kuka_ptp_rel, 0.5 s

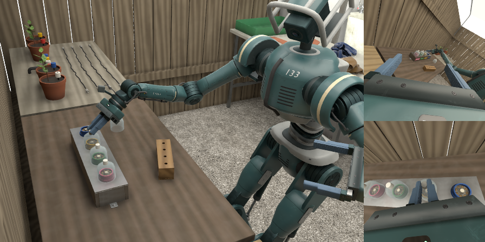R joints 49 23 -22 69 -146 56 0, 727 -261 138, 79 16 -60, 21 -98 0, 14. L joints -9 53 55 103 -51 82 -28, 368 434 359, 63 -78 -7, -72 -61 32, 110. Torso joints 397. Base. Camera 925 881 825, -39 -78 -50, -90 42 4

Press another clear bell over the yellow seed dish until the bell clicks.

R: PTP_REL {A1 0.15, A2 -0.10, A3 -0.16, A4 -0.25, A5 0.02, A6 0.33, A7 -0.04}
R: GRIP(25.1)
L: PTP_REL {A1 -0.02, A2 -0.05, A3 -0.03, A4 0.01, A5 -0.03, A6 0.00, A7 -0.06}
